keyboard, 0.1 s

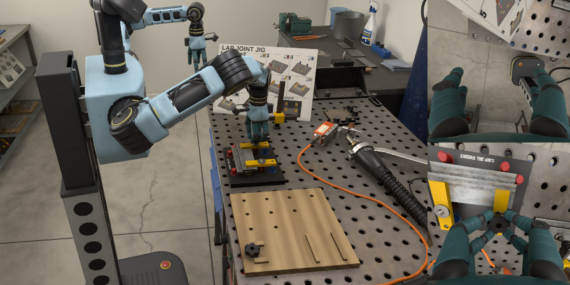R 141 690 1143, 0 100 0, -23 0 97, 15, tips 19 -15 130, 19 16 130, -19 14 130, -19 -14 130. L -75 570 1526, 0 100 0, 27 0 -96, 112, tips 19 66 131, 19 -66 131, -19 -66 131, -19 66 131. Base. Camera 777, -1 53 85, 100 1 0

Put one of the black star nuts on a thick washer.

R> z4 thumb 0 -2 0 index 0 2 0 middle 0 2 0 ring 0 -2 0
